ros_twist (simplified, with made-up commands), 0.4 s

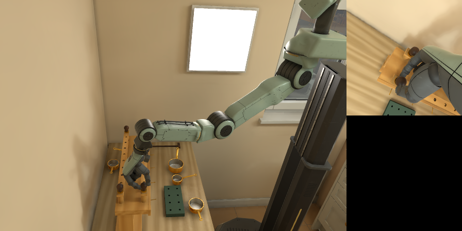R 708 328 350, -44 -3 -90, 89 6 -45, 9, tips 22 37 148, 26 76 150, 8 54 76, -13 52 67. Base. Camera 571 1096 1147, 3 -86 -51, -100 -7 5

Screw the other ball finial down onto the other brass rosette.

twist: {linear: {x: -0.003, y: -0.002, z: 0.000}, angular: {x: 0.00, y: 0.01, z: -1.43}}
gripper: {position: 0.000}
thumb: {thumb_x: 0.004, thumb_y: -0.001, thumb_z: 0.000}
index: {index_x: 0.000, index_y: 0.000, index_z: 0.000}
middle: {middle_x: 0.000, middle_y: 0.000, middle_z: 0.000}
ring: {ring_x: 0.000, ring_y: 0.000, ring_z: 0.000}
cmd_vel: {linear: {x: 0.000, y: 0.000}, angular: {z: 0.000}}
